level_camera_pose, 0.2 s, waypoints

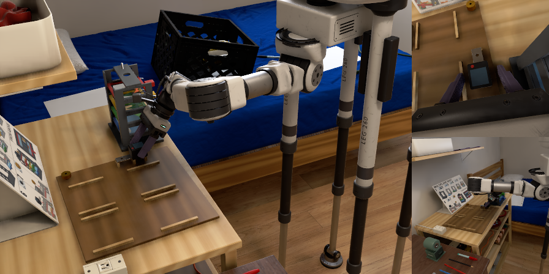R -249 828 1315, -58 77 -27, -41 1 91, 68. Base. Camera 878, -3 52 85, 100 5 0
R438707579442577473459501591068 B500500500

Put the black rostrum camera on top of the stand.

R438708579442577473459501591068
